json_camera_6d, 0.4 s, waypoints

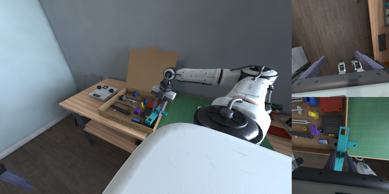R 66 97 621, -23 84 50, 83 43 -34, 32. L -402 310 252, 0 82 57, 50 -49 72, 128. Base. Head -60 34. Camera 591, 0 -82 -57
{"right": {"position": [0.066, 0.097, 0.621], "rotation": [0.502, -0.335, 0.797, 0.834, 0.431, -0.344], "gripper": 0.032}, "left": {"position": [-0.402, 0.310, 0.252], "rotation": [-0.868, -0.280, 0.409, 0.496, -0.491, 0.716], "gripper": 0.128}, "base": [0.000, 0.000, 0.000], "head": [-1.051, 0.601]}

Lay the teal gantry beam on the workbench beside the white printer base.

{"right": {"position": [0.066, 0.097, 0.621], "rotation": [0.502, -0.335, 0.797, 0.834, 0.431, -0.343], "gripper": 0.021}, "left": {"position": [-0.402, 0.310, 0.252], "rotation": [-0.868, -0.281, 0.409, 0.496, -0.491, 0.716], "gripper": 0.128}, "base": [0.112, -0.001, -0.034], "head": [-1.049, 0.601]}
